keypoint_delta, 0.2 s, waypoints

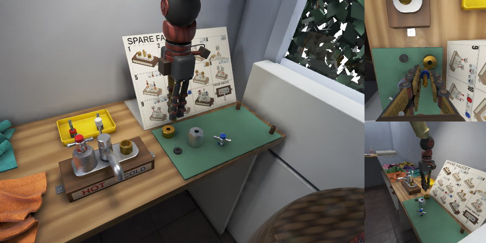R 8 375 524, 1 100 1, -53 0 85, 18. Camera 1350, 5 62 78, 100 -9 0

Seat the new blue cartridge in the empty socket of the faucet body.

R462491463497500503503501494
